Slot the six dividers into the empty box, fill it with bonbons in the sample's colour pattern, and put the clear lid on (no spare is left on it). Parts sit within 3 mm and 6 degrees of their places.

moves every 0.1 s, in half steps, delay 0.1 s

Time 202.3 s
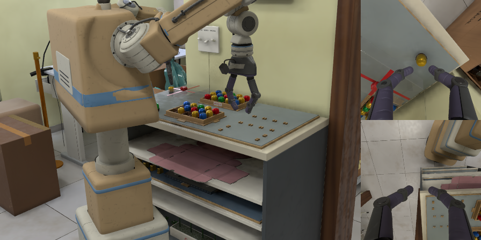C519 R541591541500600500434500575030t500476646i500523646e539503490 L486619742514599500498500600032t500525646i500477646e443535699

L495534497e513532497
L497528497
L496516495
hold
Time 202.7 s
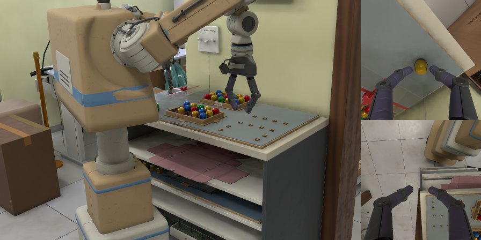C519 R541591541500600500434500575030t500476646i500523646e539503490 L486626742514599500498500600035t500526646i500475646e444540698

hold
hold
Lt500494500i500505500
L499496496
Lt500494500
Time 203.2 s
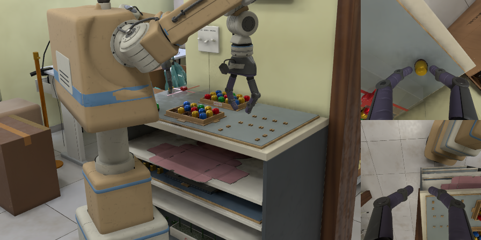C519 R541591541500600500434500575030t500476646i500523646e539503490 L486625742514599500498500600029t500523646i500477646e444540698

Lt500494500i500505500
Lt500498499i500502499
Lt500496498i500507498
L498492494
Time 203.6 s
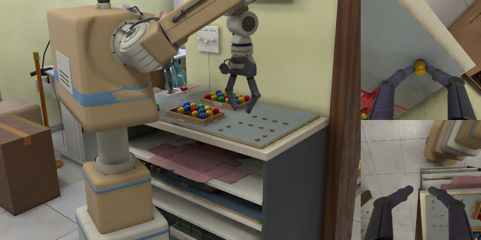C519 R541591541500600500434500575030t500476646i500523646e539503490 L486625742514599500498500600025t500520646i500479647e444540698

L498468494t500495498i500507498
L498442491t500495499
L501422476
L502422456i500507498
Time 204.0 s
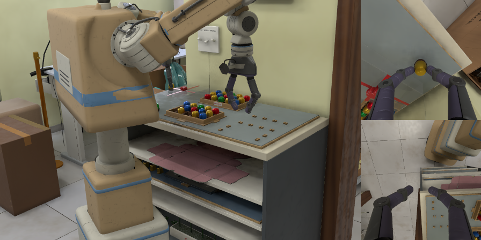C519 R541591541500600500434500575030t500476646i500523646e539503490 L486618741514599500498500600023t500519646i500480646e441534699

L505444425
L510470400
L514488386e465486506
L516494379e483488501
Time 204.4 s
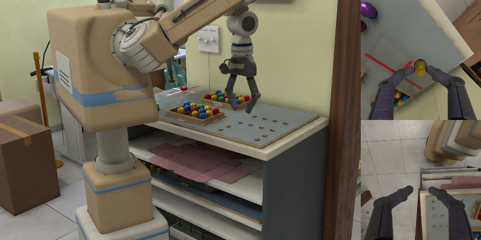C519 R541591541500600500434500575030t500476646i500523646e539503490 L488609726514599501498499600023t500519646i500480646e430528702

L515498375e499490498
L516498376e512488495
L514498376e526484491
L514498376e539488488
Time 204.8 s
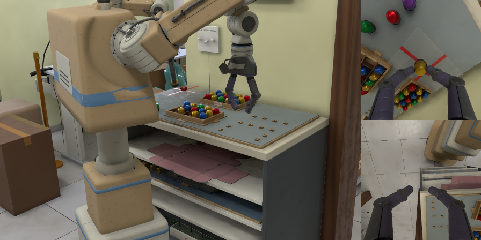C519 R541591541500600500434500575030t500476646i500523646e539503490 L491608701514599501498499600023t500519646i500480646e430526701

L514498376e548490486
L515502378e559488479
L514506386e563490476
L513512400e563500476
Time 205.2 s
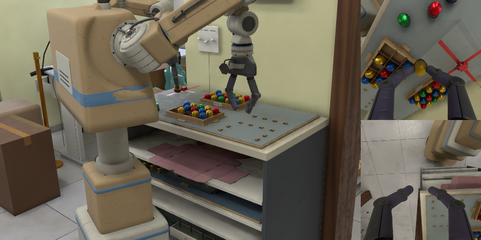C519 R541591541500600500434500575030t500476646i500523646e539503490 L495609677514599501498499600023t500519646i500480646e441523697

L507522434
L502530465
L498524486
hold
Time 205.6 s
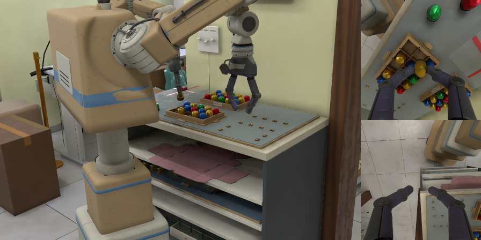C519 R541591541500600500434500575030t500476646i500523646e539503490 L497614665514599501498500600023t500519646i500480646e448526695

hold
hold
hold
hold
L497498503
